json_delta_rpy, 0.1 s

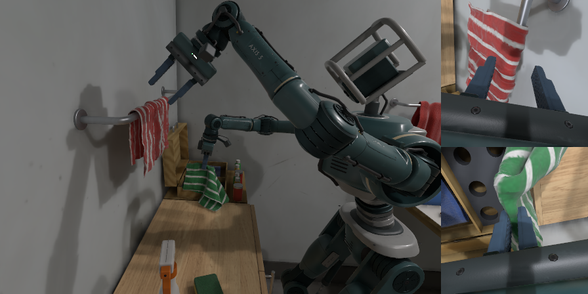R 557 -306 152, 17 -1 -99, 5 100 0, 10. L 634 179 530, 70 -3 -71, 71 -3 70, 50. Base. Camera 513 781 585, -2 -95 -30, -100 1 3

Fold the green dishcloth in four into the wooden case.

{"right": {"position": {"x": -0.5, "y": 7.8, "z": 6.9}, "grip": 0.05}}
